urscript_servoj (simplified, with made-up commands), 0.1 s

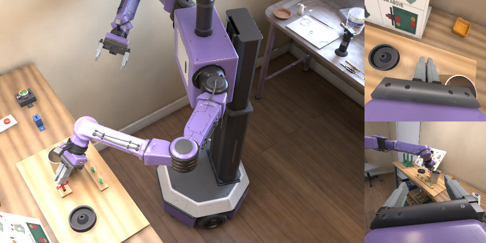R joints 109 73 68 140 40 -5 33, 413 -28 1109, 35 94 -7, 89 -30 35, 94. L joints 89 61 91 96 24 89 46, 648 386 980, 57 34 -75, 52 -86 0, 7. Torso joints 720. Base. Camera 420 1201 2181, -15 -62 -77, -97 22 1
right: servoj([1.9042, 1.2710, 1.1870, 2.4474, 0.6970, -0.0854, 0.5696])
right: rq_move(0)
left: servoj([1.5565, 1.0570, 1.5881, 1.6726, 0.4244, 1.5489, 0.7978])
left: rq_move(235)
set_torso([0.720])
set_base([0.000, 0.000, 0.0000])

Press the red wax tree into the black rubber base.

right: servoj([1.9009, 1.2701, 1.1912, 2.4483, 0.6976, -0.0823, 0.5675])
left: servoj([1.6205, 1.1496, 1.6238, 1.7053, 0.5407, 1.5127, 0.6214])
left: rq_move(243)
